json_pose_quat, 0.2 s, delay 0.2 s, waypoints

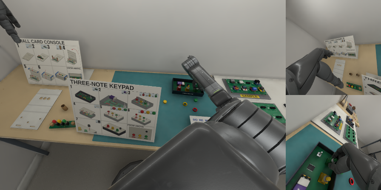R 271 -636 42, 0 -1 -100, -68 -73 0, 5, tips 16 33 124, 16 61 125, 7 45 62, -10 43 56, -22 42 51. L 601 60 467, 0 0 -100, -100 0 0, 96, tips 15 12 123, 21 -106 124, 4 -106 125, -13 -107 122, -28 -104 102. Base. Head -35 52. Camera 54 -44 644, 50 -35 -79, -57 -82 0
{"right": {"position": [0.271, -0.636, 0.042], "rotation": [0.002, 0.930, -0.367, 0.003], "gripper": 0.005, "thumb": [0.016, 0.033, 0.124], "index": [0.016, 0.061, 0.125], "middle": [0.007, 0.045, 0.062], "ring": [-0.010, 0.043, 0.056], "little": [-0.022, 0.042, 0.051]}, "left": {"position": [0.601, 0.060, 0.467], "rotation": [0.002, -0.707, 0.707, -0.001], "gripper": 0.096, "thumb": [0.015, 0.012, 0.123], "index": [0.021, -0.106, 0.124], "middle": [0.004, -0.106, 0.125], "ring": [-0.013, -0.107, 0.122], "little": [-0.028, -0.104, 0.102]}, "base": [0.000, 0.000, 0.000], "head": [-0.612, 0.912]}

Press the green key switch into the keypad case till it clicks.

{"right": {"position": [0.271, -0.636, 0.028], "rotation": [0.001, 0.929, -0.370, 0.003], "gripper": 0.000, "thumb": [0.019, 0.062, 0.112], "index": [0.021, 0.034, 0.112], "ring": [-0.011, 0.042, 0.056], "little": [-0.021, 0.041, 0.051]}, "left": {"rotation": [0.000, -0.707, 0.707, 0.001]}}
